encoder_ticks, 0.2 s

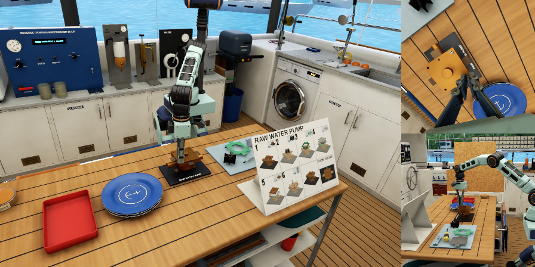R joints 18 47 -20 64 15 71 70, 580 -296 113, 0 -1 -100, 96 -28 0, 8. Torso joints 236. Base. Camera 1385 -662 745, -75 43 -50, 47 88 5
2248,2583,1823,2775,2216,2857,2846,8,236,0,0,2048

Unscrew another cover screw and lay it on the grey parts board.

2290,2572,1897,2781,2167,2847,2529,0,236,0,0,2048
